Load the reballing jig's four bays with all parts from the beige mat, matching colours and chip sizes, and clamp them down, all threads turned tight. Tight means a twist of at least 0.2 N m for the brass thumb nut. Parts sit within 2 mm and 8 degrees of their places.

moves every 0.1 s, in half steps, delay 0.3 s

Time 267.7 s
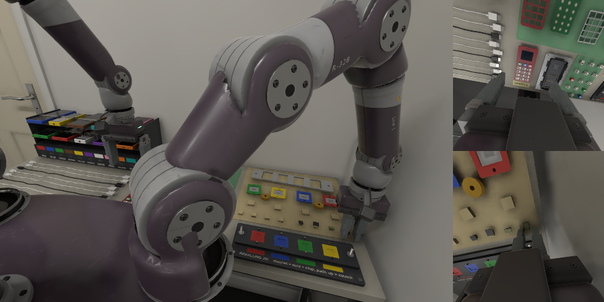C526 R580607349501600500596499471017e543494329 L434576382500600501598500479094e409467342

hold
R500496497
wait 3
R497498497500498500492
hold
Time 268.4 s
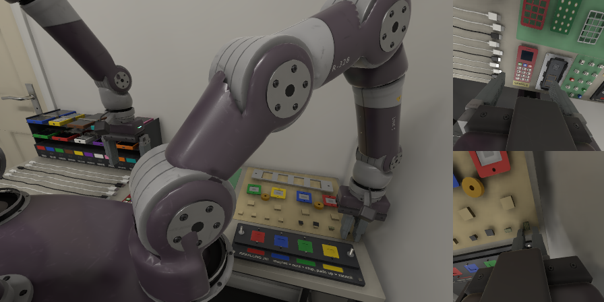C526 R581607348501600500596499471017e543494329 L434576382500600501598500479094e409467342

hold
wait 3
R497486500
R496474499500504500500
R484464499500514500500
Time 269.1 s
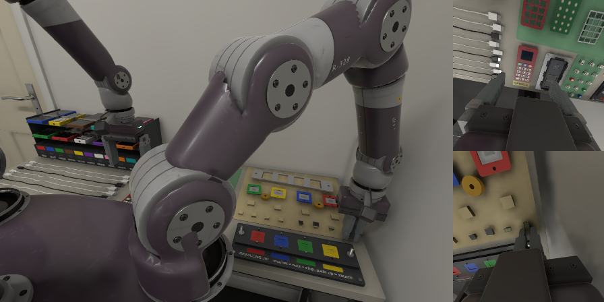C526 R580607348501600500596499471010e543494329 L434576382500600501598500479094e409467342

R469462495500524500500
R450470494500540500500
R433482492500556500500
R421492491500570500500
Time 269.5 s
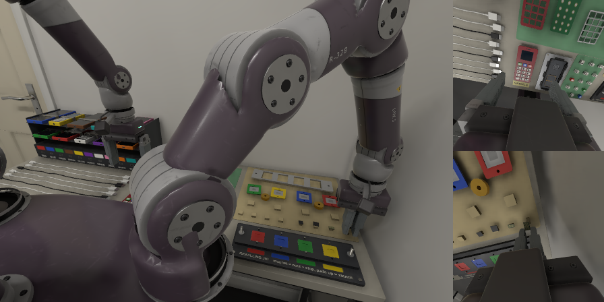C526 R579602348501600500594499465010e541491328 L434576382500600501598500479094e409467342

R411496490500580500500
R405498490500584500500
R401498489499586501500
R402498490500584503500
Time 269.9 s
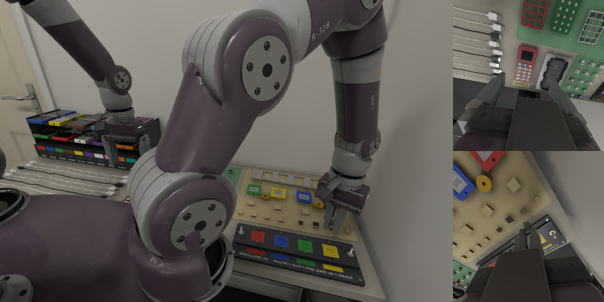C526 R564599347502600500570499429010e533483327 L434576382500600501598500479094e409467342

R408498490502580504500
R421500491505570510500
R433502492509558517500
R452508496515540525500
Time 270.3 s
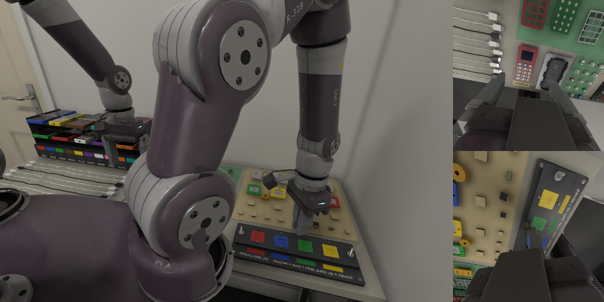C526 R544599345501600500516500401010e523478327 L434576382500600501598500479094e409467342

R469514498521524528500
R486514500520510522500
R496512502516502515500
R499506501509500508500e520510497 Le500502500
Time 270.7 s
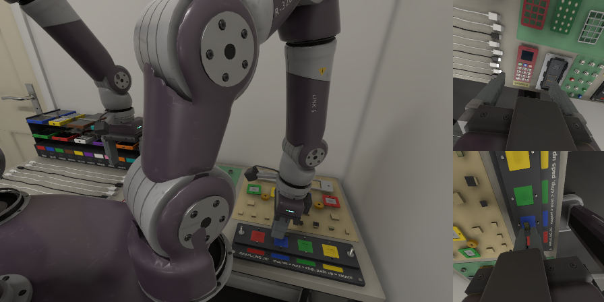C526 R532600344489599509479506402010e520477325 L433576382500600501598500479094e409467342

hold
hold
hold
hold
